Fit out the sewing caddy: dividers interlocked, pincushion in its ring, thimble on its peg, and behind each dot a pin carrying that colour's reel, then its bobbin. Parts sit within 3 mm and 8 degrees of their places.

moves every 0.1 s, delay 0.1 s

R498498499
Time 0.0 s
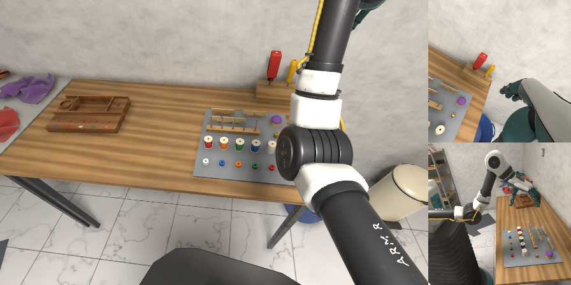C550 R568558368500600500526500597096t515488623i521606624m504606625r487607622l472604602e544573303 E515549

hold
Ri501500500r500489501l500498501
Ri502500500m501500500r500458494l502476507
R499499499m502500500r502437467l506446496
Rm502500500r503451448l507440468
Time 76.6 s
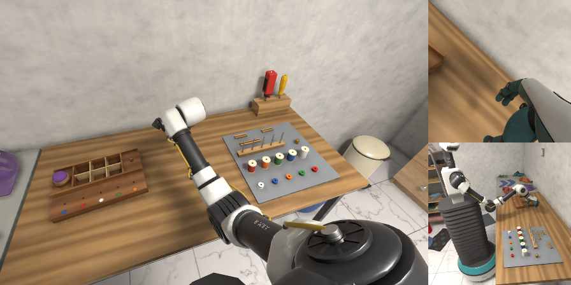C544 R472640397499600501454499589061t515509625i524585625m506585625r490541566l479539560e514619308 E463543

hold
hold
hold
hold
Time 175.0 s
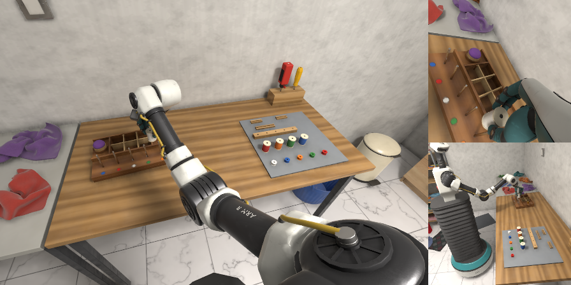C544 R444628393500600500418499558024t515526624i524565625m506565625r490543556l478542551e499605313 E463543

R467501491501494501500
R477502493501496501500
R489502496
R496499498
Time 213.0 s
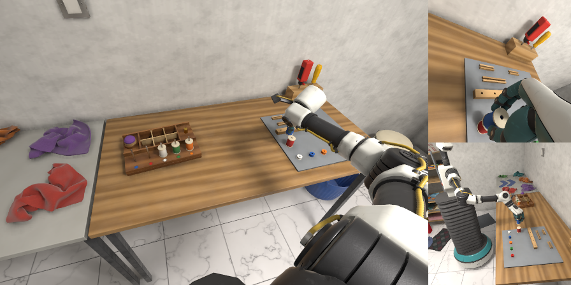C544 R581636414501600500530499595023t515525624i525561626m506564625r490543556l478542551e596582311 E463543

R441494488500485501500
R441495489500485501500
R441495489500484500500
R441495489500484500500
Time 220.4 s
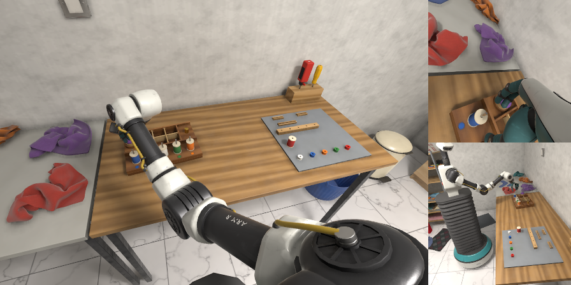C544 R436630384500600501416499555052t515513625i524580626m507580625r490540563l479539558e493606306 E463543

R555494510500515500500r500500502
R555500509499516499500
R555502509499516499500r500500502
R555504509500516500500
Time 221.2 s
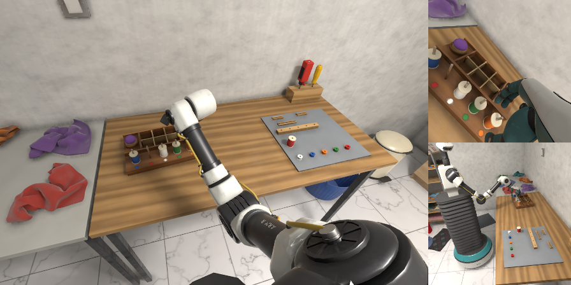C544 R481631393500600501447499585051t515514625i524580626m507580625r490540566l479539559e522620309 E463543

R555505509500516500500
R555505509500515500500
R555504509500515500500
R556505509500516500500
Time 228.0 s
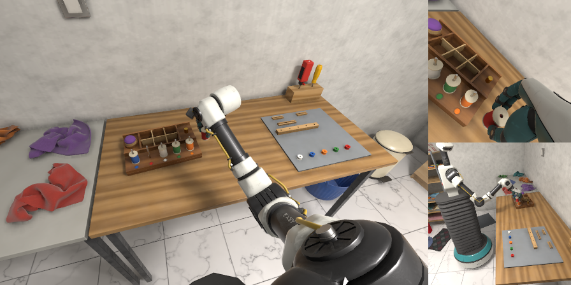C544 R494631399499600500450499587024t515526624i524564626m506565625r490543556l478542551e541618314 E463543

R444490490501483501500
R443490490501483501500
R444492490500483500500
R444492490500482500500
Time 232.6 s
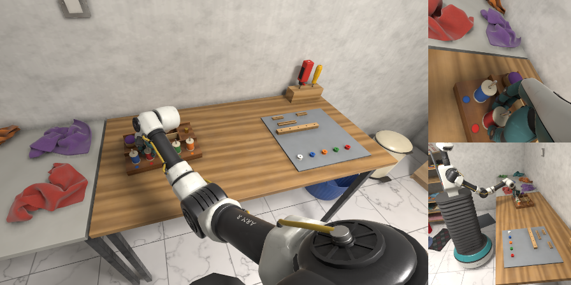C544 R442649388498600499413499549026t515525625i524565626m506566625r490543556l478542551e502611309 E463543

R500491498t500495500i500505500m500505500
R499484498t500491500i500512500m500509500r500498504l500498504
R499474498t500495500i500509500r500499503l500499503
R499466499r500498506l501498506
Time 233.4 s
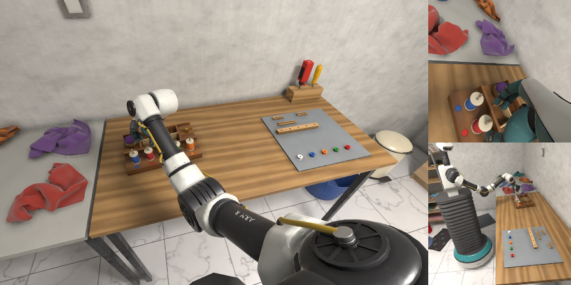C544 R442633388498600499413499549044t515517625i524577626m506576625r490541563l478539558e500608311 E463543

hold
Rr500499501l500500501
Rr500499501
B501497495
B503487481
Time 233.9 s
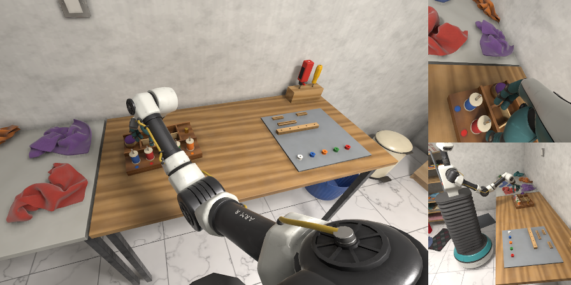C544 R442633388498600499413499549044t515517625i524577626m506576625r490540566l478539559e500608311 E463543

B504474464
B505465450
B506461445
B506464449
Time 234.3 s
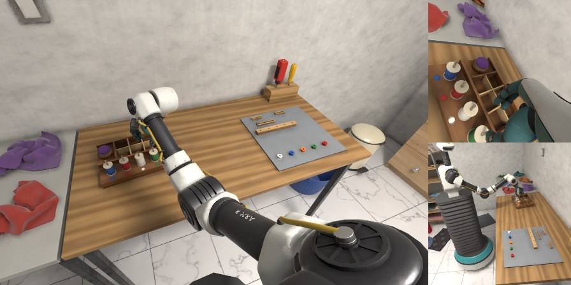C544 R443633388499600499413499549044t515517625i524577626m506576625r490540566l478539560e498608310 E463543

B505474464
B502488482
hold
hold
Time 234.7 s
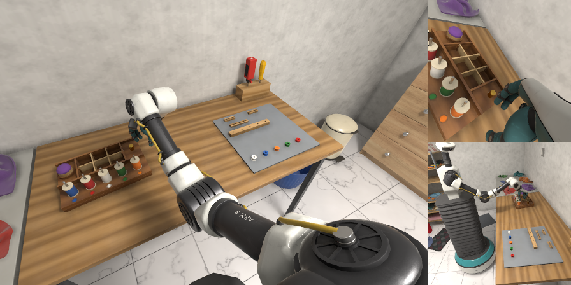C544 R441633386498600498413499549044t515517625i524577626m506576625r490540566l478539560e497608309 E463543

hold
hold
hold
hold
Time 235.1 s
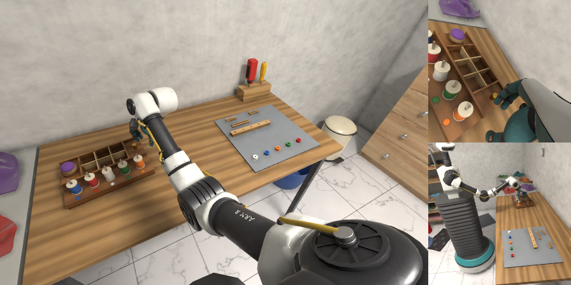C544 R443633388498600499413499549044t515517625i524577626m506576625r490540566l478539560e500608311 E463543

hold
hold
hold
hold
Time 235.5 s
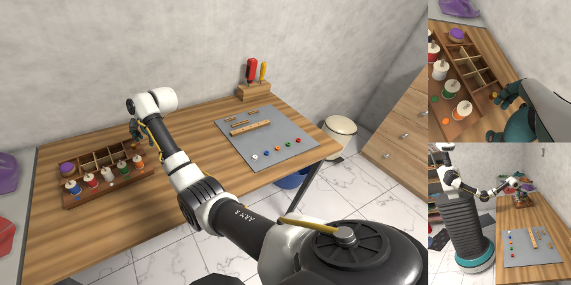C544 R442633388498600499413499549044t515517625i524577626m506576625r490540566l478539560e500608311 E463543

R512499501t500503500i499497500m500499500l501500500
R525500503t501508499i499495499m500497499r500500499l501500499
R539502504t500503500i500497500m500499500r500500501l501500500
R547503505500501500500t500499500i500501500m500499500r500500501
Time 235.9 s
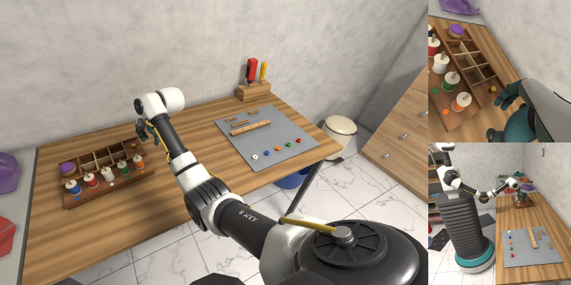C544 R449633389498600499413499549037t515522624i523573625m506574625r490540565l479539559e503610312 E463543

R552505506i500501500
R555506507i500501500
R555507507
R556507507500501500500
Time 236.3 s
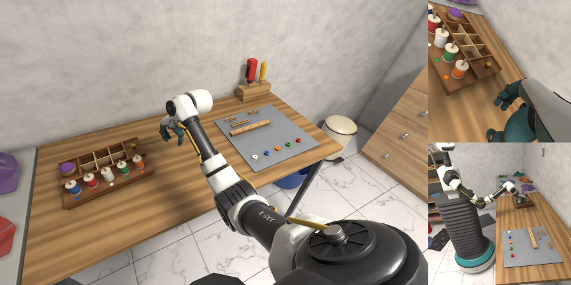C544 R470636392498600499413499550039t515519624i524574626m506574625r490540566l479539560e520615314 E463543

R556507507
R555507506
R556507506500501499500
R556507507
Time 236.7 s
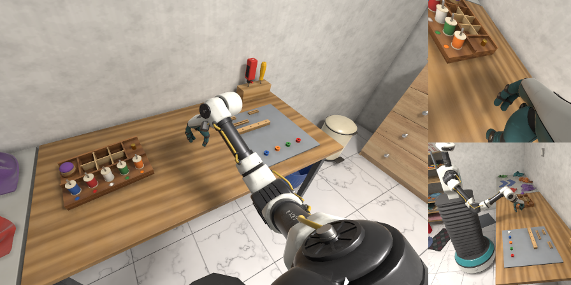C544 R493640395499600499414499551040t515519624i524574626m506574625r490540566l479539560e543616316 E463543

R556507507
R555507507
R556507507501501500500
R556507507
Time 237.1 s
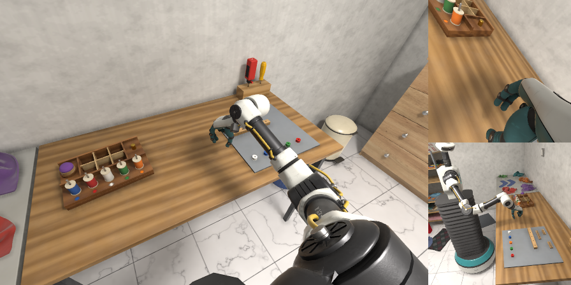C544 R516644399499600499414500552040t515519624i524574626m506574625r490540566l479539560e565610316 E463543

R556507506
R556507506500501500500
R555507507
R555507507
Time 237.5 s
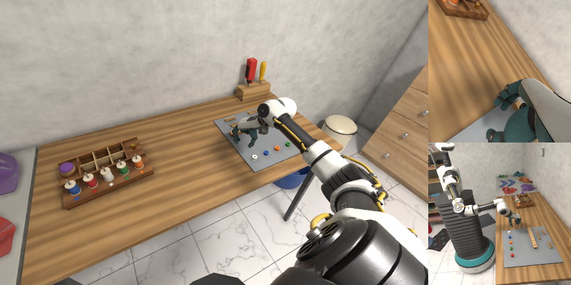C544 R539647402499600500415499553040t515519624i524574626m506574625r490540566l479539560e582599314 E463543

R555507507500501499500
R555507506
R551507506
R545506505
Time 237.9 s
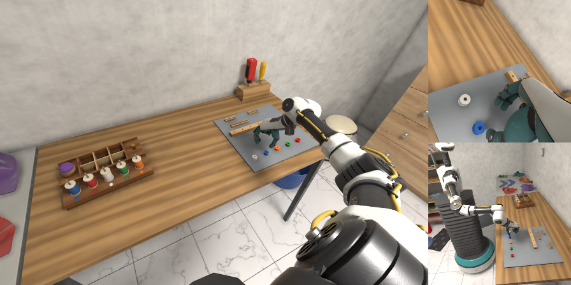C544 R562651406500600500416500554040t515519624i524574626m506574625r490540566l479539560e587591315 E463543

R533506503
R522504501
R511502499501501499500
hold
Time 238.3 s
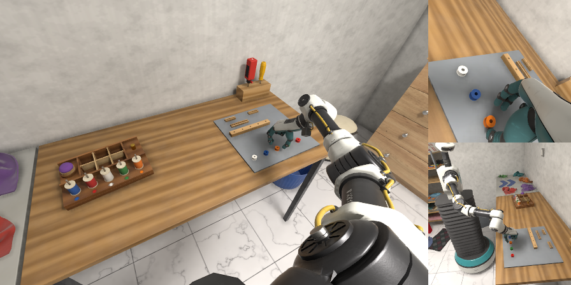C544 R575654408499600500416500554040t515519624i524574626m506574625r490540566l479539560e583590319 E463543

hold
R499497498500500500500
hold
hold
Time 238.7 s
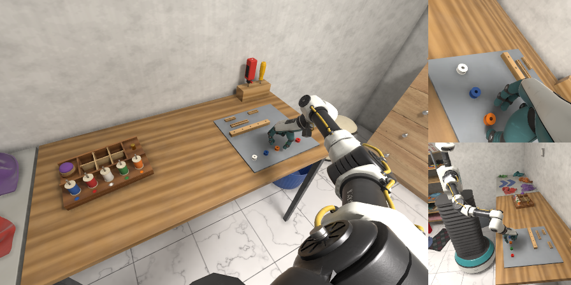C544 R575654408500600500416500554040t515519624i524574626m506574625r490540566l479539560e583590319 E463543

hold
R499502497t500505500i500494500m500496500
R498507497
R498509497t500505500i500494500m500496501
R499508497t500504500i500494500m500496501
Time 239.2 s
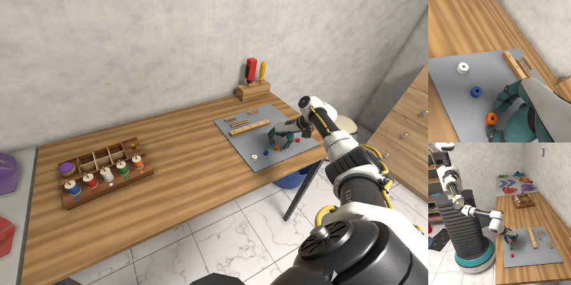C544 R575656407500600500416500554032t515523624i524570626m506571625r490540566l479539560e582591320 E463543

Rt500504500i500494500m500495500
Rt500504500i500494500m500494500
Rt500504500i500494500m500494500
Rt500505500i500494500m500495500
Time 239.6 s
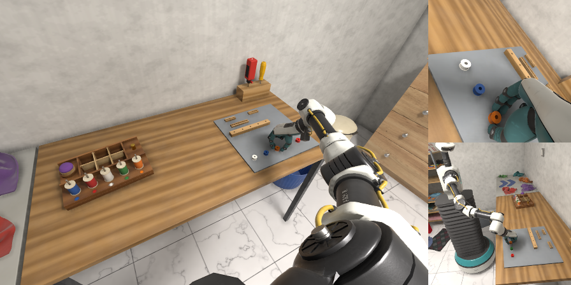C544 R575659407500600500416500554021t515528624i524562626m506565626r490540566l479539560e581592320 E463543

Ri500494500m500494500
R499498498t500500499i500497500m500494500
Rt500504499i499497499m500498499
Rt501510498i499496498m500498498r500500498l500500498
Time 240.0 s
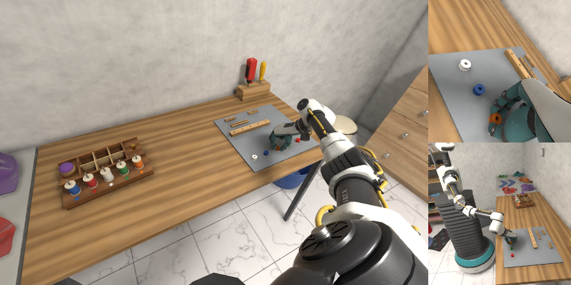C544 R575659407500600500416500554014t515529625i524557626m506559626r490540566l479539560e581592320 E463543

R499498497t501512497r500500497l500500497
Rm500497498r500500497
Rm500496498r500500497l501500497
Rt501508498i499495498r500500497
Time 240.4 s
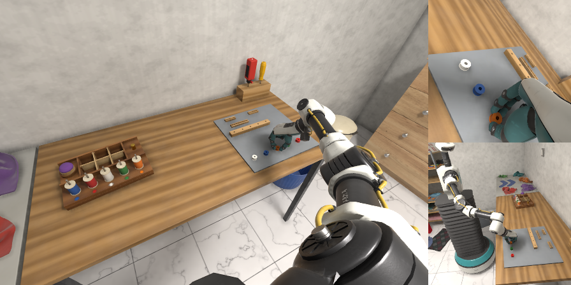C544 R575659407500600500416500554013t515531624i524558626m506560626r490540563l479539557e580592320 E463543

R499496498i499494498m500495498r500500497l501501498
R499490498t501509498r500500497l500500498
R496482497l500500498
R485477495500499500500r500501497l500500498
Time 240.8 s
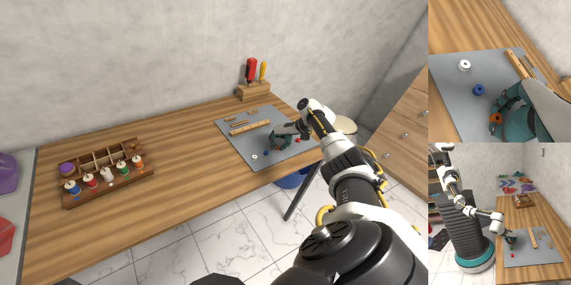C544 R575658407500600500416500554013t515531624i524557626m506560625r490540560l479540554e581591320 E463543

R471477492500498500500t501510497l500501498
R455480489500498500500
R446483487500497500500t501511497r499501499l500501499
R442486487500497500500m500495498l500501499
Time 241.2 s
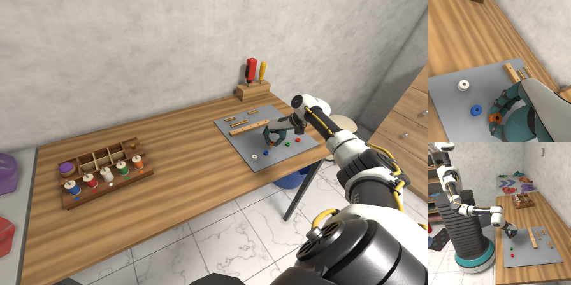C544 R564650405500600500415500552012t515531624i524557626m506560625r491541557l479540552e588589316 E463543

R441488488500497501500i498494498r499501499
R441491488500497501500r500502499
R442491488500497500500
R442492488500497500500t502511497
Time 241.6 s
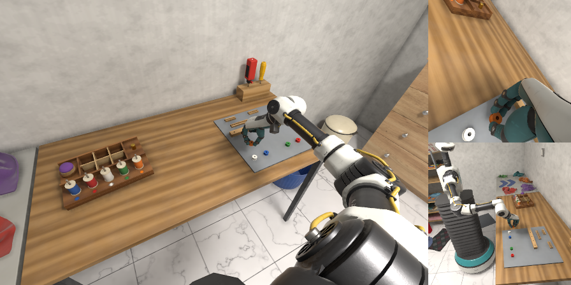C544 R541645401500600500413500549012t515531624i524557626m506560625r490542556l478541551e586594314 E463543

R441491488501497501500
R442492488501496501500
R442491488500496500500
R441491488500497500500
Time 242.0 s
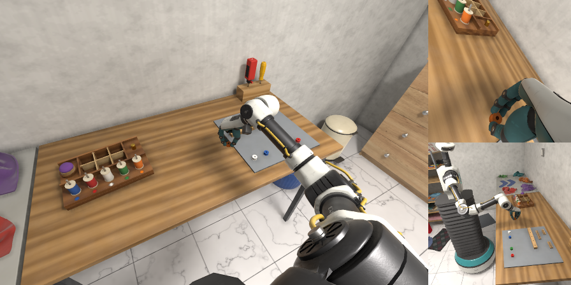C544 R517643396499600501410499545012t515531624i524557626m506560625r490543556l478541551e572607315 E463543

R441491488500497500500
R442492488500497500500
R441492488500497500500
R442492487501497500500
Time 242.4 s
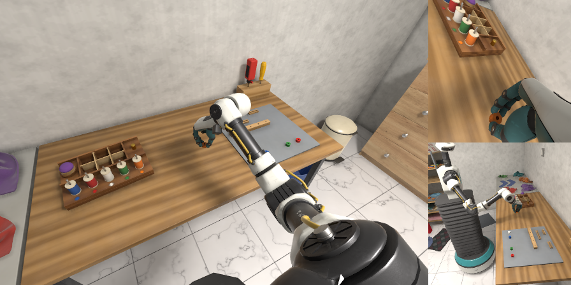C544 R493640391499600500409499541012t515531624i524557626m506560625r490543556l478541551e549616315 E463543

R442491487501497500500
R442491487500497500500
R441491488500497500500
R442492488501496500500
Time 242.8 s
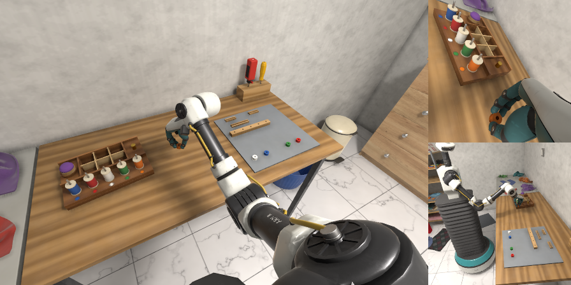C544 R470637387499600500407499537012t515531624i524557626m506560625r490543556l478541551e524617313 E463543

R443492488501496500500
R447493488
R453493490500498500500
R465496492500498500500
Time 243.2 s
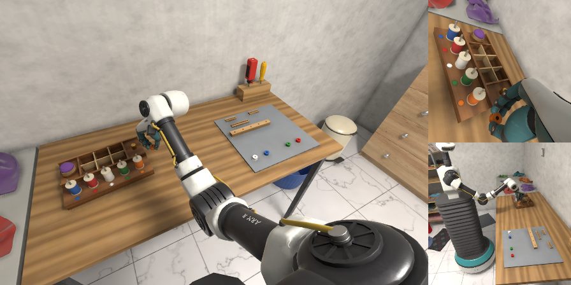C544 R447635382499600500405499532012t515531624i524557626m506560625r490543556l478541551e504612310 E463543

R475497494
R488499496
R495498497
hold
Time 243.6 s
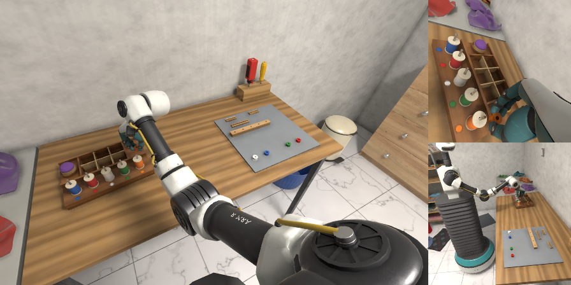C544 R436634380499600500405500531012t515531624i524557626m506560625r490543556l478541551e496608308 E463543

hold
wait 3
R501499499
hold
hold
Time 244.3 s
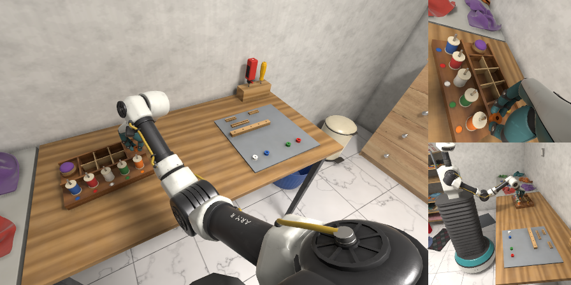C544 R436634380499600500405499531012t515531624i524557626m506560625r490543556l478541551e496608308 E463543

R500498499
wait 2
R499499495
R498501491
R498502489
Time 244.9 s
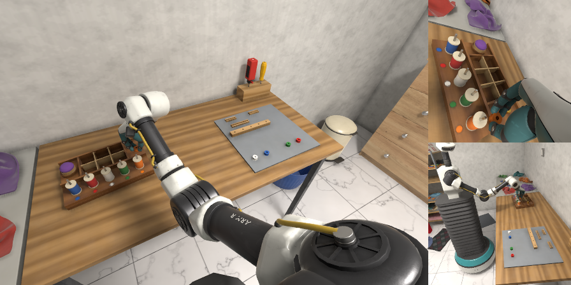C544 R436634379499600500405499531012t515531624i524557626m506560625r490543556l478541551e496608308 E463543

R498502490
R498502494
R499502497
R499502500
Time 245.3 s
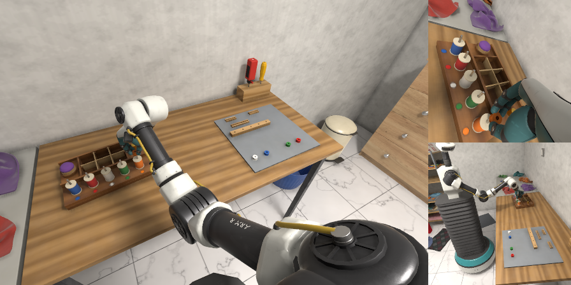C544 R435636377499600500405499531012t515531624i524557626m506560625r490543556l478541551e496610305 E463543

R499502501
R500502500
hold
R500500498
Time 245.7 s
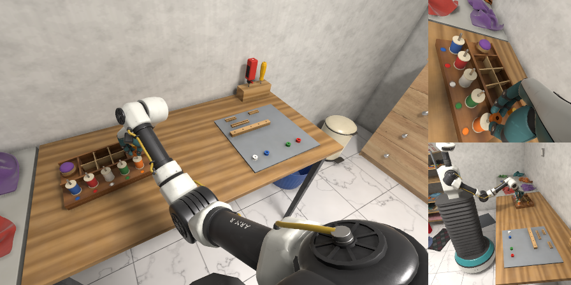C544 R435638377499600500405499531012t515531624i524557626m506560625r490543556l478541551e496610305 E463543

hold
Rt500511497i499494498
hold
hold
R500502498
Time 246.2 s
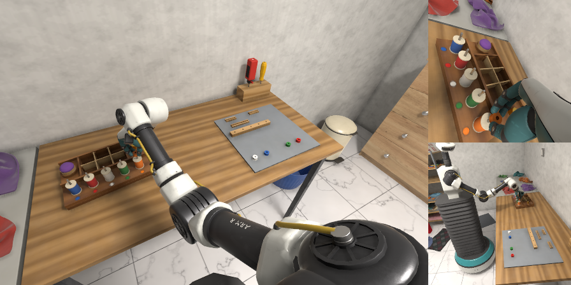C544 R435638377499600500405499531012t515531624i524557626m506560625r490543556l478541551e496610305 E463543

R499506498
R499509498
R499508499
R500506499
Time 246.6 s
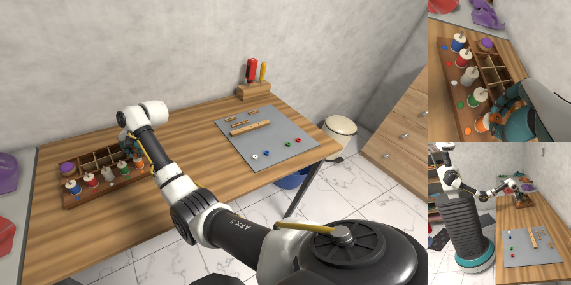C544 R435640377499600500405499531012t515531624i524557626m506560625r490543556l478541551e496611305 E463543

R500504499
hold
hold
Rt502511497m499494497
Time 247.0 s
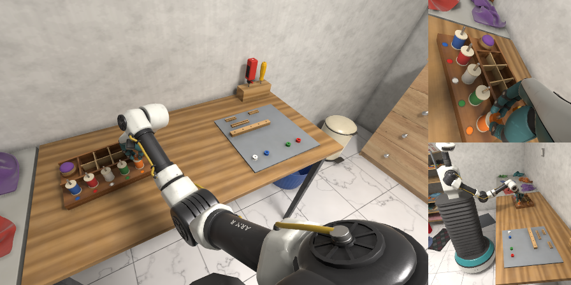C544 R435643377499600500405499531012t515531624i524557626m506560625r490543556l478541551e497611305 E463543

hold
hold
Rt501506499i499497499m500497499
R500498499t499500500i500499500m501500500
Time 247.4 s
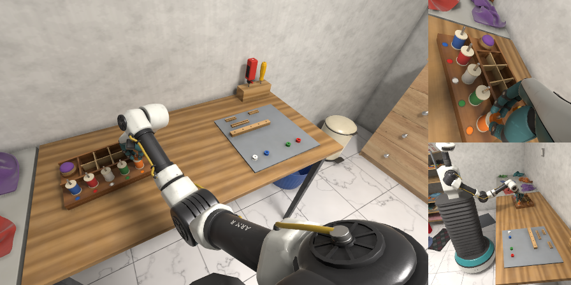C544 R435643377499600500405499531012t515531624i524557626m505560625r490543556l478541551e497611305 E463543

R500497499t500498500i500502500m501503500
R500495498t500496500i500504500m500505500
R500486498t500490500i501515500m500511500r500499502l500499501
R502477499t500489500i500516500m500512500r500497503l500498505
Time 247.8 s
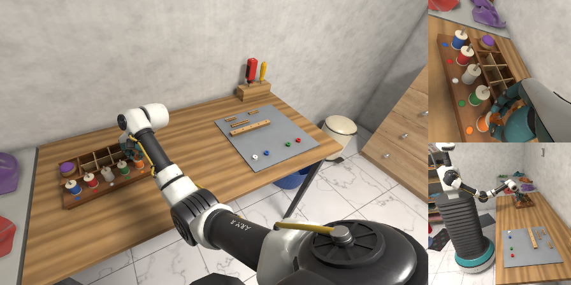C544 R435642377499600500405499531017t515528624i524559626m506563625r490543556l478541551e497611305 E463543

R513471502501504500500t500494500i499511500m500508500r500498506
R528472506500510500500r500499504
R543482509500515500500l501500502
R551492511500517500500r500500502
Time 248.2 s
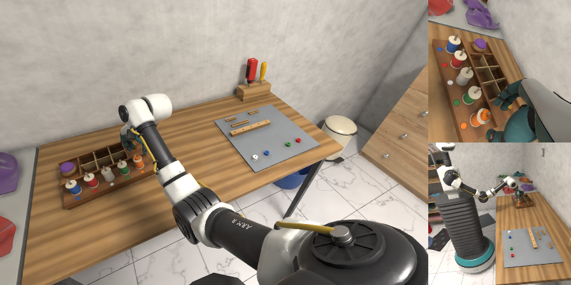C544 R440633378499600501407499537040t515519625i523574626m506574625r490540561l478539555e499612306 E463543

R555501512500518500500l500500502
R555503512500519500500r500500502l500500502
R554506512499519499500r500500502
R554507511499518499500r500500502l501500502
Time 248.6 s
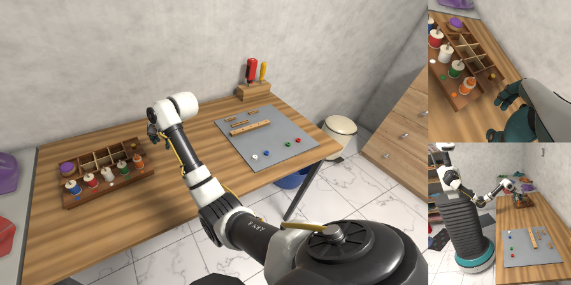C544 R462632384499600501419498559040t515519625i523574626m506574625r490540563l478539558e513619307 E463543

R554507512500518500500r500500502
R555507512500519500500
R554507512500519499500
R554507511500518499500
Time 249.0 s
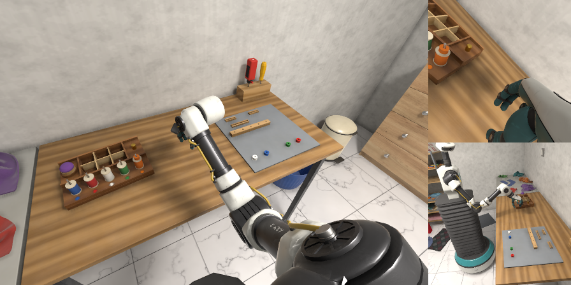C544 R484635389499600500438499578040t515519625i523574626m506574625r490540566l479539560e533623307 E463543

R554507511500518500500
R554507512500518500500
R554507512500519500500
R554507512500519499500
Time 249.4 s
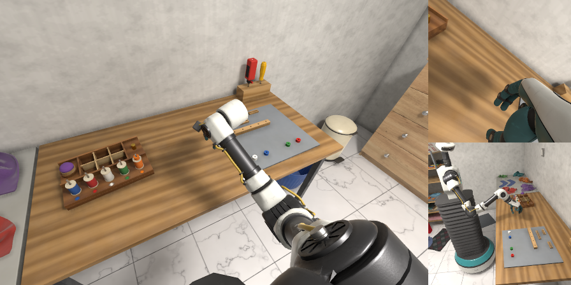C544 R506639394499600500460500592040t515519625i523574626m506574625r490540566l479539560e553621308 E463543

R554508512500519499500
R554508511501518500500
R554507511501518500500
R555507512500519500500
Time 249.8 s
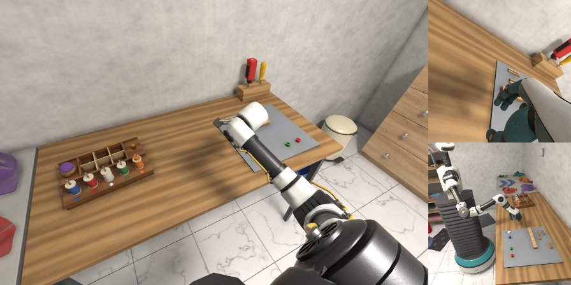C544 R528643400500600500486500599040t515519625i523574626m506574625r490540566l479539560e571615307 E463543

R554507512500519499500
R553507512500518499500
R553507512500518500500
R554507512500519500500
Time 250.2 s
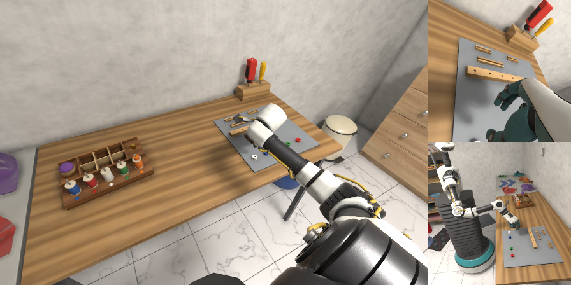C544 R550647405500600500512500599040t515519625i523574626m506574625r490540566l479539560e582606307 E463543

R554507512500519499500
R553508511500518499500
R549507510501517500500
R543506509501515500500
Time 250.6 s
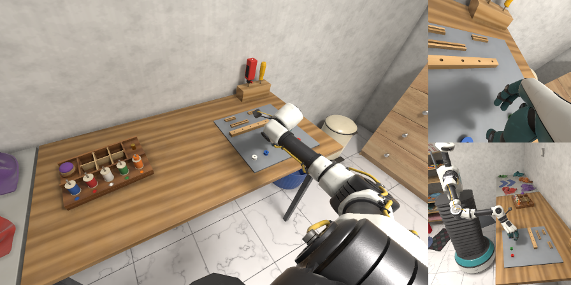C544 R573650411500600500537500593040t515519625i523574626m506574625r490540566l479539560e586601309 E463543

R532505507500511499500
R522504504500508499500
R511502501
hold
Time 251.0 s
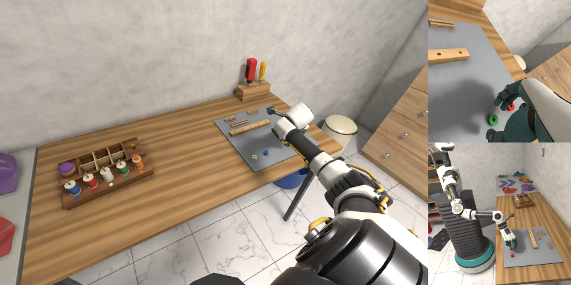C544 R587653414500600500553500585040t515519625i523574626m506574625r490540566l479539560e583601311 E463543

hold
hold
hold
R499504498500501500500t500506500i500494500m500495500
R499509496
